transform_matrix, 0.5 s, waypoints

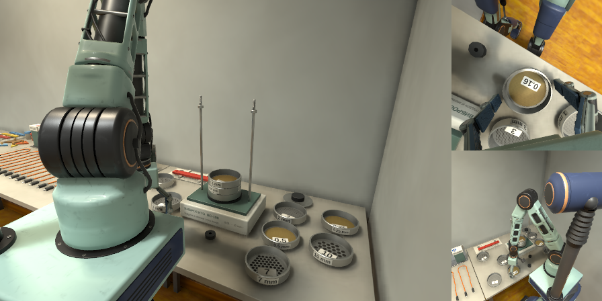R 291 142 23, 0 0 -100, -62 78 0, 126. Base. Camera -240 -299 465, 90 31 -31, 33 -94 2
matrix: -0.781 -0.625 -0.003 0.291 -0.625 0.781 -0.003 0.142 0.004 -0.001 -1.000 0.023; gripper: 0.126
base: 0.000 0.000 0.000

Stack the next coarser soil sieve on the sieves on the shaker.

matrix: -0.781 -0.625 0.005 0.290 -0.625 0.781 -0.007 0.142 0.001 -0.009 -1.000 0.024; gripper: 0.095
